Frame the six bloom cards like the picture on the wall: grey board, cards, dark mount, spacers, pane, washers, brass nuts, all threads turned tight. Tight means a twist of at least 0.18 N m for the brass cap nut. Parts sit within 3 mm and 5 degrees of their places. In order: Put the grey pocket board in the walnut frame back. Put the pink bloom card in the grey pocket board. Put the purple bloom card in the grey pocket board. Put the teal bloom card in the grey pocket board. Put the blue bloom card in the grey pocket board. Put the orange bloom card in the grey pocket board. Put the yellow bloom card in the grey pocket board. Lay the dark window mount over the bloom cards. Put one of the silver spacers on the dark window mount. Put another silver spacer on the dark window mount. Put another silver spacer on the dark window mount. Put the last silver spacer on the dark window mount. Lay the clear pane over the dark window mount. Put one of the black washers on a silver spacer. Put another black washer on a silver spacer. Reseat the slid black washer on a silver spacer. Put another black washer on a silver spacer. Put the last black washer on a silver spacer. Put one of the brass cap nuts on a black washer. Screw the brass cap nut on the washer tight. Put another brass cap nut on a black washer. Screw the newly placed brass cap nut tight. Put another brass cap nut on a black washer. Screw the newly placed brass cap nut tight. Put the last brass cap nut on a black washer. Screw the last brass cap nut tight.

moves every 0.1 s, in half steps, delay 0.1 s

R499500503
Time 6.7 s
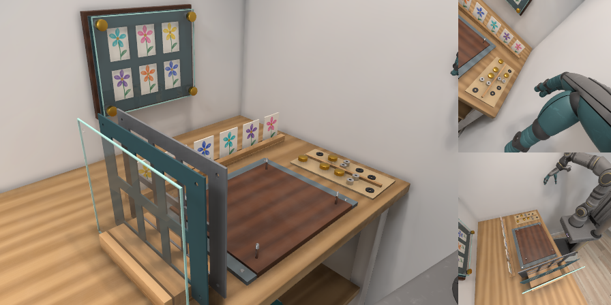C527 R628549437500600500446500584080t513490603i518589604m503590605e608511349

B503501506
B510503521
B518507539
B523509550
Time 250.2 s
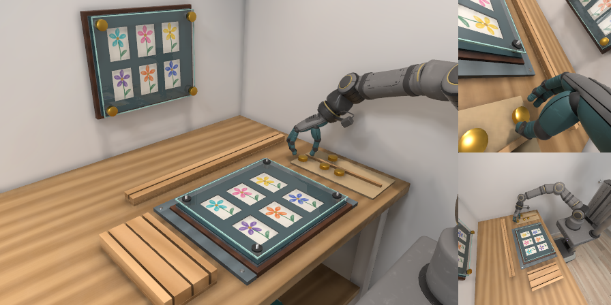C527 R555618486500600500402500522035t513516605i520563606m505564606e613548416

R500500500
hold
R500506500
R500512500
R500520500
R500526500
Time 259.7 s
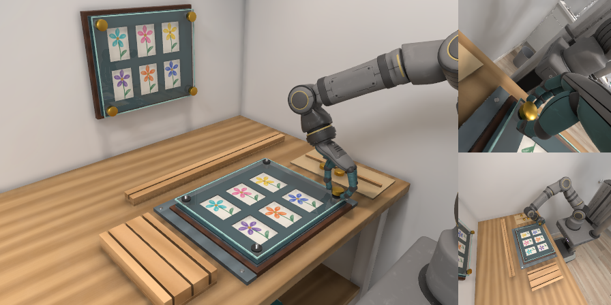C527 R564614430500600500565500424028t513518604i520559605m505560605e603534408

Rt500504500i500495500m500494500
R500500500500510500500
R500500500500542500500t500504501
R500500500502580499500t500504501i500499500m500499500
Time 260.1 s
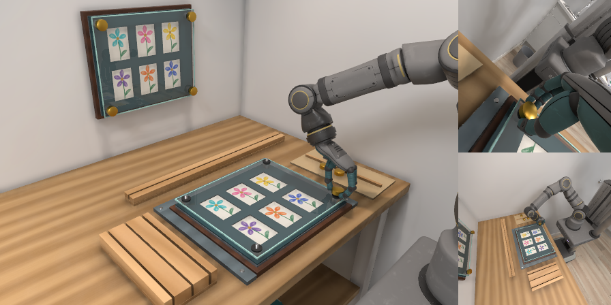C527 R564614430500600500560500420022t513521604i520556606m505555606e603534408

R501500502502610499500t500504499i499497499m500497499e540498492
R499500503500626500500t501509497i499494498m500495497
R499498503501632502500t501507498i499495499m500495498
R499498503501632502500t501508498m500495498
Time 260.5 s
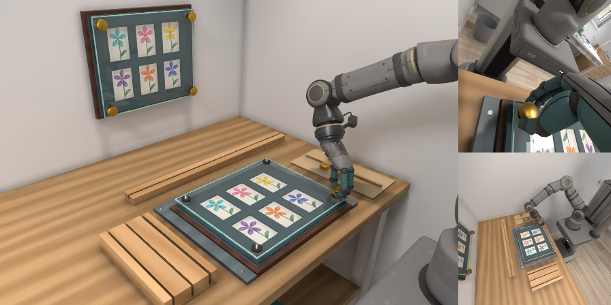C527 R564614430501600500509500400020t512522604i520555605m506555605e608534407

R499498503501632502500t501510497i499495498m499494498
R499498503498632501500t501511497i499494498m499493498
R499498503498632501500t501510497m499494498
R499498503500632500500t501508498i499496499m500496498
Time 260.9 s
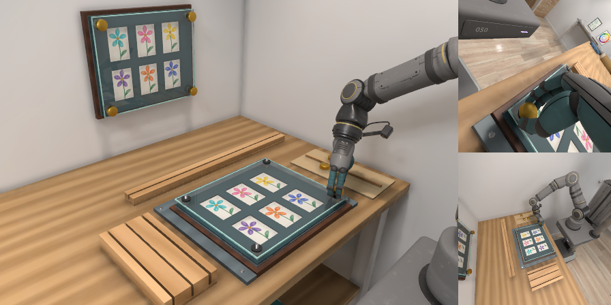C527 R564614430501600500439501420020t513522604i520554605m505554605e616528399

R501498502500632500500
R501498502501632502500
R499498503501632502500m500496499
R501498502500626500500
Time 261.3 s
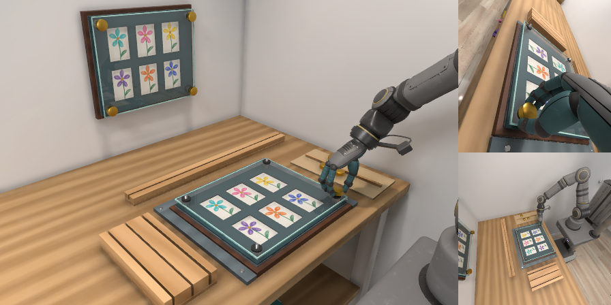C527 R564614430500600500400500491020t513521604i520554605m505554605e615517381

R503500501500592500500
Rt501511498
R503500501500520500500t502512497m500496498
Rt502513497i499495499m500495498
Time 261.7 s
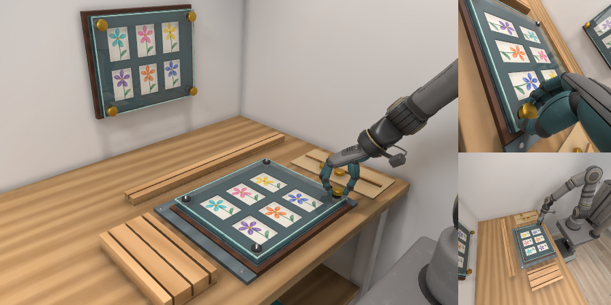C527 R564614430500600500405500531020t512522604i520555605m505555605e607512371

Rt502508498i499496499m500495498
hold
R498498501500478500500t501504499i500498499m500498499
R498498501500440500500t499500500i501500500m499500500
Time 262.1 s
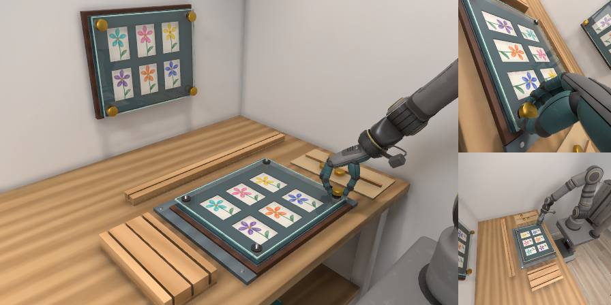C527 R564614430500600500405500531020t513522604i520555605m506555605e607512371

R498498501500402500500t499500500i500501500m500501500
R499500503499382498500t499500500i500502500m500502500
R501502502499374498500t499500499i500503500m500503500
R501504502498370497500t500499499i500503500m500503500
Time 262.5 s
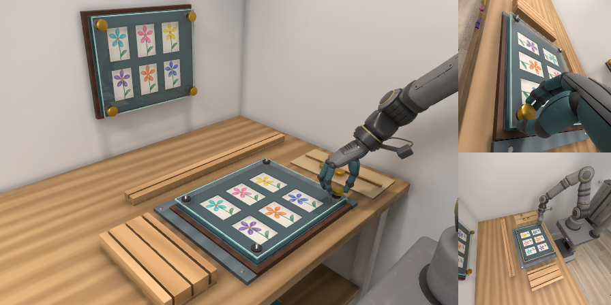C527 R564613430499600501404499472025t513519605i520557605m505557605e617519385

R503504501501370497500
R501502502501368497500
R501502502499370498500m500501500
R501500502499370498500t500501500i500501500m500501500
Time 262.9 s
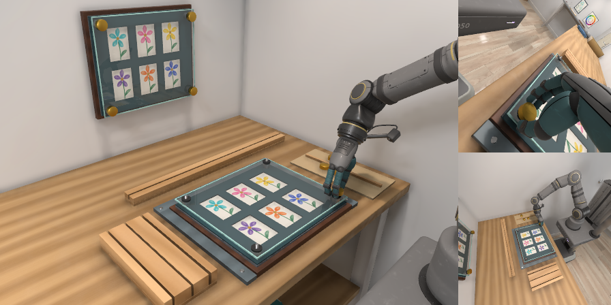C527 R564614430500600501448500415028t513518604i520559605m505559605e616528399

R501500502499372498500
R500500500499372498500t500501501
R500500500499372498500
R497500499499372498500
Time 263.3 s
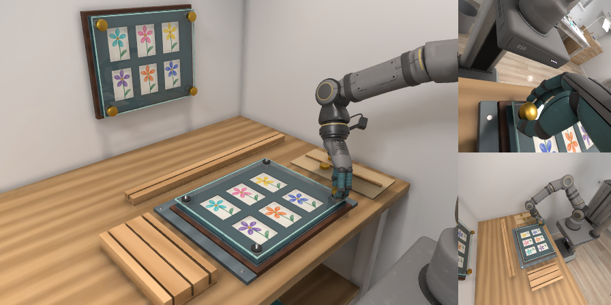C527 R564614430500600500508500400028t513519604i520559605m505559605e610533406

R498498501500392500500
R498498501500432500500
hold
hold
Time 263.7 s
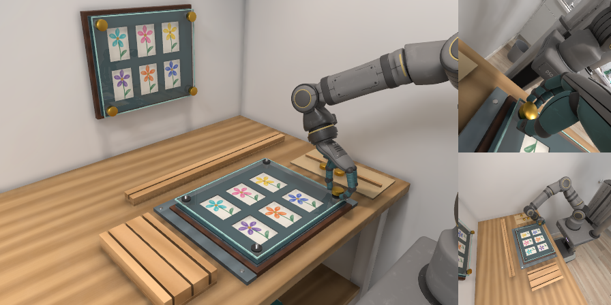C527 R564614430500600500560500420027t513519605i520559605m505559605e604535408

hold
hold
Rt500504500i500498500m500497500
R500500500500508500500t500505500i500496500m500495500
R500500500500542500500t500505500i500496500m500495500
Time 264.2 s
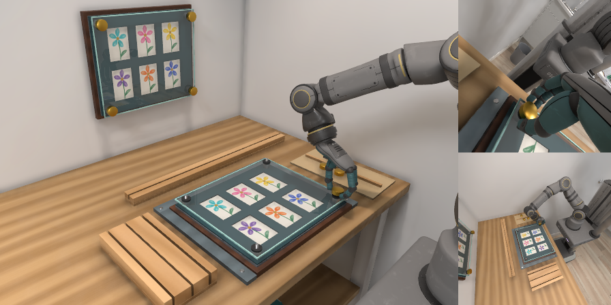C527 R564614430500600500561500421025t513521605i520559605m505558605e604535408

R500500500500580500500t500501499i499500500m501500500
R500500500500610500500t500506498i499499500m500498499e541496491
R501500502500624500500t501511497i499497499m500496498
R501500502500630500500t501510498
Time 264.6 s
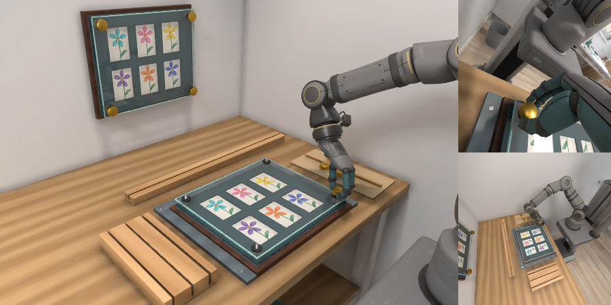C527 R564614430500600501514501401020t511523604i520557605m506556605e609534407

R501498502500632500500t503510498i500496499
R500498500500634500500t504511498i500495499m499496499
R500498500500634500500t504512497
R502498499498634501500
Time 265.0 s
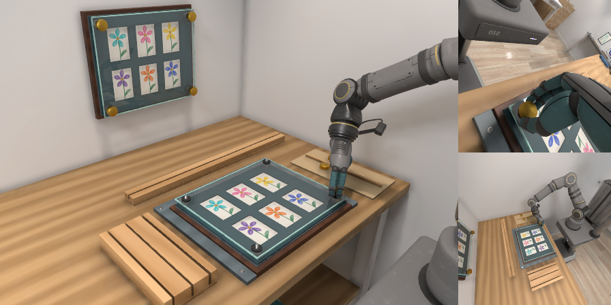C527 R564614430501600501451501413019t511524604i520556605m505554605e615530402

R502498499499634503500
R502498499501632502500
R499498498500632500500
R499498498500632500500i499495498
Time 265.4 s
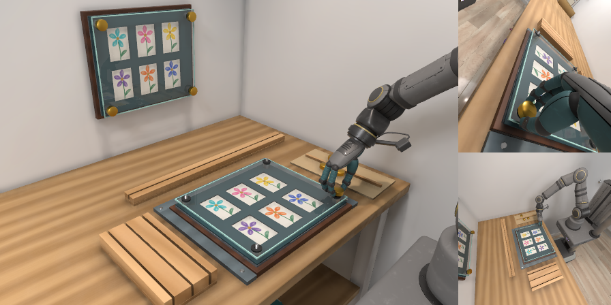C527 R564614431500600500403500478018t512524604i520556605m505553604e617519384

R499500498500626500500t504513496
R501502497500592500500i499496499
R501502497499552498500m500499499
hold
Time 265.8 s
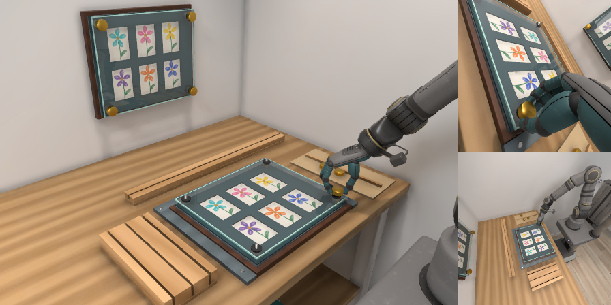C527 R564614431500600500406500534018t512524604i520556605m505553604e608512371

hold
hold
hold
R494498499500458500500t502506499i499497500m500499500
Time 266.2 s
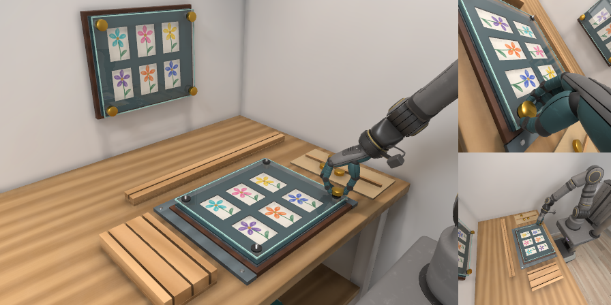C527 R564614431500600500407500537018t512524604i520556605m505554604e606512371

R494498499500418500500t500499500i500499500m500499500
R496500498500386500500i500501500m500501500
R499502498499374498500t500500499i500503500m500502500
R502504499501368497500t499501499i500503500m500503500
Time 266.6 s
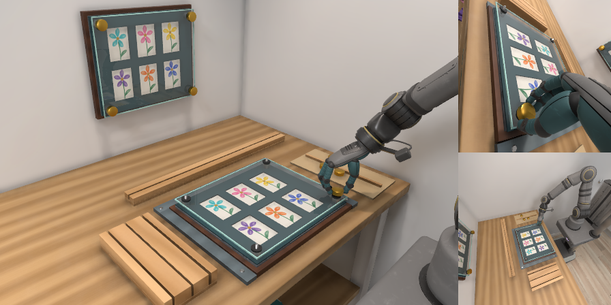C527 R564613430499600500400499496023t513520605i520556605m505554604e614516378

R503504501501368497500t499501499m500503500
R503504501501368497500i501500500
R500502500499368498500
R500502500499368498500
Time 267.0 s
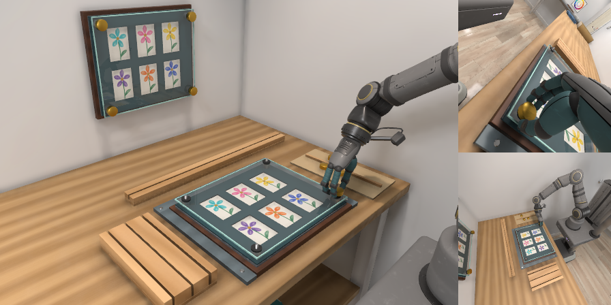C527 R564614430500600501428500430025t512520604i520559605m505557604e618525394

R500500500499368498500t500499500
R500500500499368498500i499500500
R500500500501370497500i499501500m500501500
R498500501501370497500m501502501
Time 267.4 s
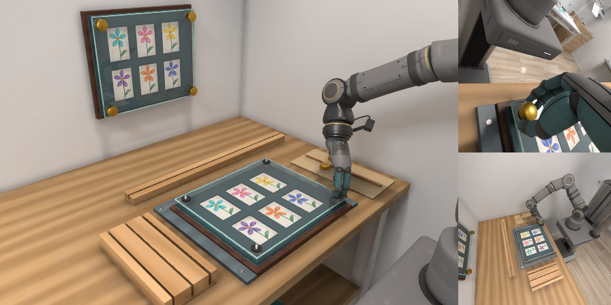C527 R564614430500600500503500400026t512519604i520558605m505558604e610534406

R498498501499378498500t501500501
R498498501499412498500
hold
hold
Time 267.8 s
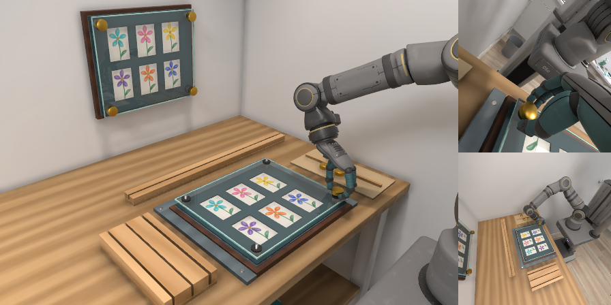C527 R564614430500600500555500417027t513519605i520559605m505559605e604535409

R500500500500494500500
hold
hold
hold
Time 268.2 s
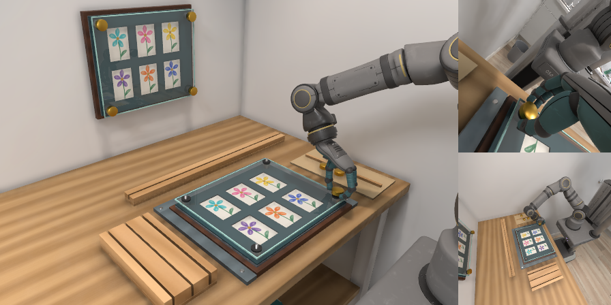C527 R564614430500600500557500418027t513519605i520559605m506559605e604535409

R500500500500502500500t500505500i500495500m500495500
R500500500500510500500
R500500500500542500500
R501500502500580500500t500504498i500499499m500499499
R501500502500608500500t501510497i499497499m500498498e544494487
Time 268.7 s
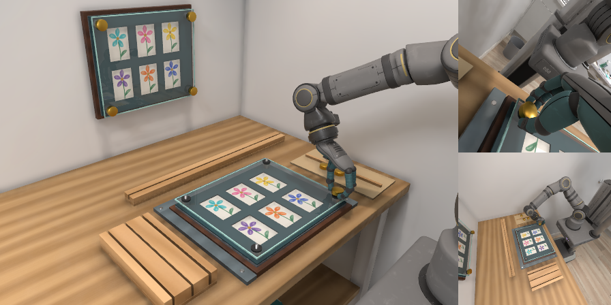C527 R564614430500600500547500412021t512522605i520556606m506556606e604535409

R501498502500624500500t502514496i499495499m500496498
R501498502500630500500i499495499
R500498500500632500500t504513496i499494498m499495498
R500498500500632500500
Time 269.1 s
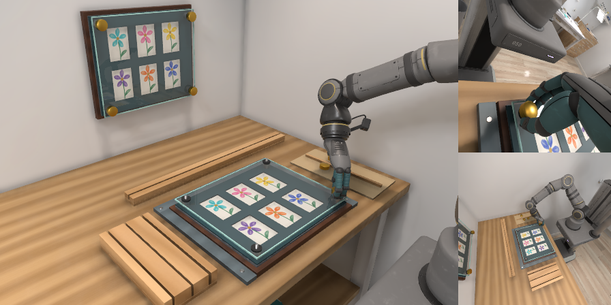C527 R564614430501600501473501404019t511524604i520556605m505555604e613532404

R500498500500632500500
R500498500501632502500m500496499
R500498500501632502500
R500498500501632502500
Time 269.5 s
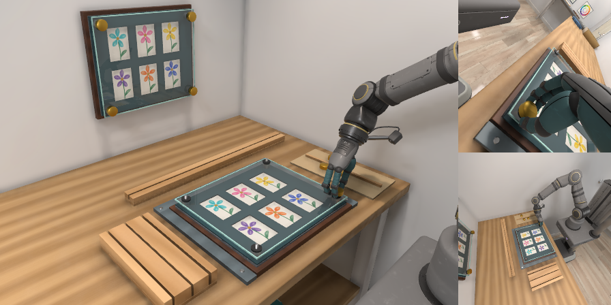C527 R564614430501600501421501439018t512524604i520556605m505554604e618526395

R499496498498632501500
R499496498498632501500
R499498498500624500500
R501502497500590500500m500499500
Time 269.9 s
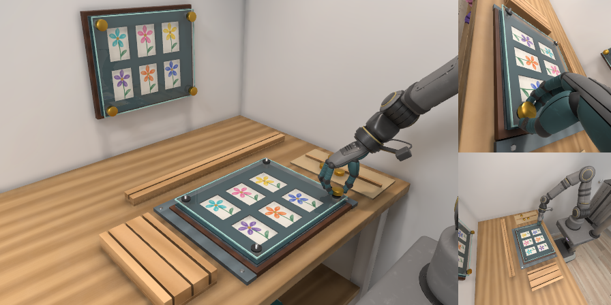C527 R564613431500600500401500516019t512522604i519555604m505553604e612514375

R501504497499552498500
hold
hold
hold
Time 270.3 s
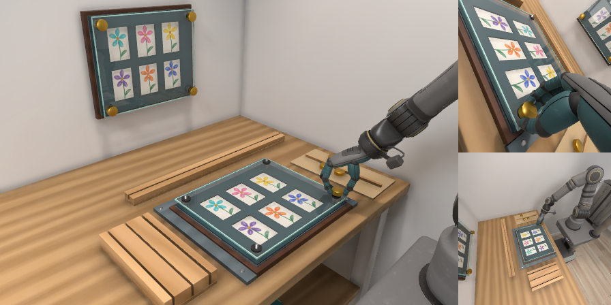C527 R564614430500600500408500538018t511523604i519555605m505554605e607512371

hold
R496496500500456500500t502507499i500497500
R496496500500414500500t500499500i500499500m500499500
R497500499500380500500i500501500m500501500
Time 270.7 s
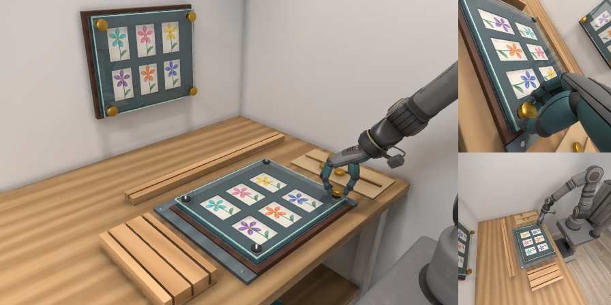C527 R564614430500600501404500529020t512522604i520555605m505554605e608512371

R500502500499368498500t499500499i500503500m500502500
R502504499501364497500t499501499i500503500m500503500
R503504501500364496500m500503500
R503504501500364496500i500499500
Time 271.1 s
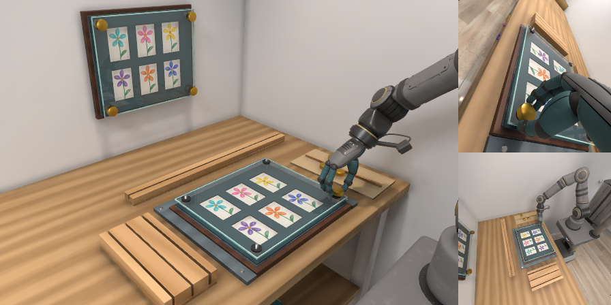C527 R563613430499600501409500459025t512519604i520558605m505556605e618520386

R503502501499362498500i500499500
R500502500499362498500
R500502500499364498500
R500500500499364498500
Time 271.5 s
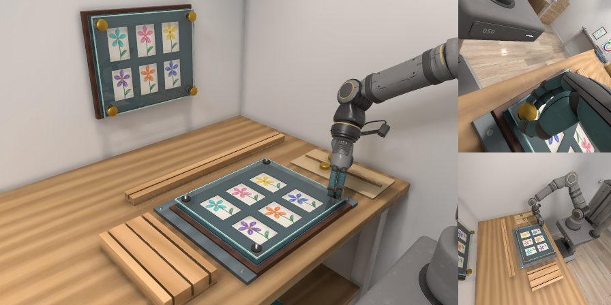C527 R564614430500600501463500407025t512520604i520557605m505557605e616530401

R500500500499364498500t500499500i500501500m500501500
R500500500499366498500
R498500501499372498500i500501500m500501500
R498498501501408497500t501500500m500501500
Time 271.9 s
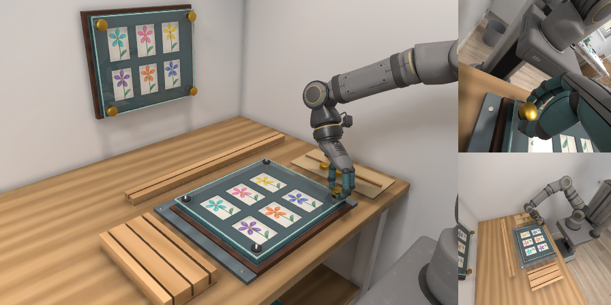C527 R564614430500600500545500411026t511519604i520558605m505558605e606535409

R498498501i500501500
R500498500500480500500
hold
hold
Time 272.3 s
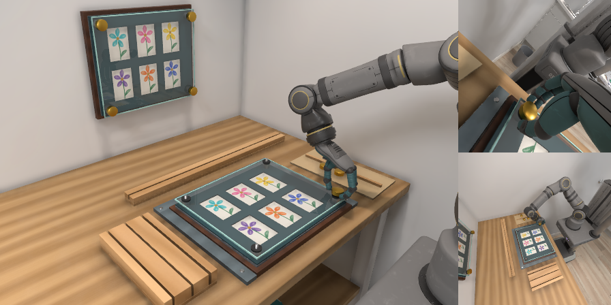C527 R564614430500600500564500423027t512519604i520559605m505559605e603535409

hold
R501500502500502500500t500504500i500496500m500496500
R501500502500510500500
R500500500500542500500m500496500
R500500500500580500500t500498500i500501500m500501500e528504499
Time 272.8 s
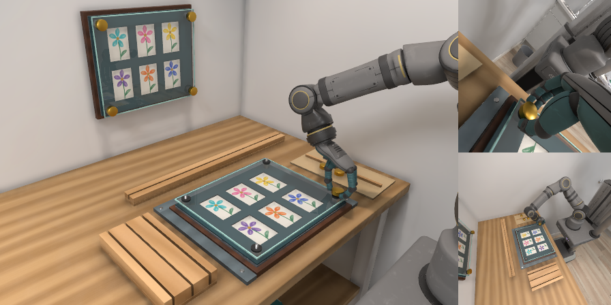C527 R564614430500600500562500421022t512522604i520557605m505556605e604535409

R499500503500610500500t501503500i500499500m500499500
R499500503500626500500t502509498i500496499m500497499
R499498503500632500500t502513497i499494499m500494498
R500498500500632500500t501509498i499495499m500495498
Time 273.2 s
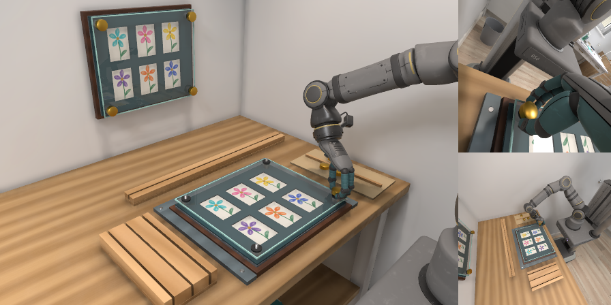C527 R564614430500600500517500401021t512522604i520557605m505556605e609535408

R500498500500632500500t501507498
R500498500500632500500
R498498501501632502500t501508498m500496499
R499498503501632502500
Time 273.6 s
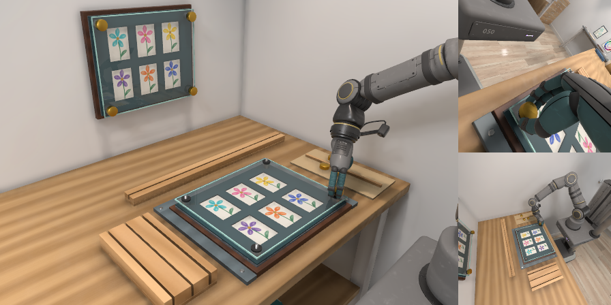C527 R564614430501600500438501422020t512522604i520555605m505555605e618526396

R499498503501632502500
R499498503501632502500
R499498503501632502500
R501500502500626500500t501510498
